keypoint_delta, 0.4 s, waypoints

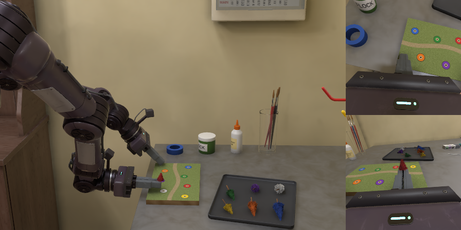R -57 628 1233, 100 8 -2, -2 0 -100, 2. L -54 637 1415, 65 76 5, 8 0 -100, 0. Camera 1468, -1 32 95, 100 2 0

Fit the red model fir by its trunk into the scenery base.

R498509501502489502501489493 L500500500499502500499502500
